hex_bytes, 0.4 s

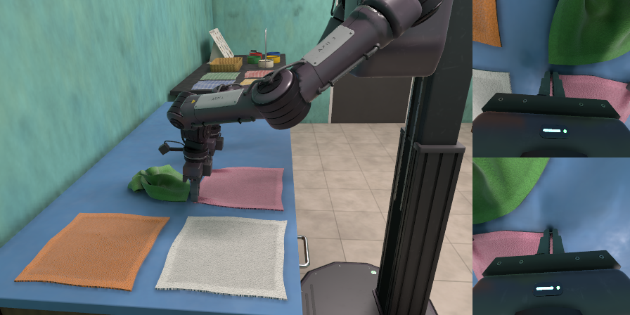R -115 508 1059, -11 99 1, 10 0 99, 5. L -141 509 879, -11 99 1, 11 0 99, 5. Base. Camera 1285, -2 41 91, 100 4 0

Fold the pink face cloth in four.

7FE7D8801800800800EF97F88267F5800800800F18800800800
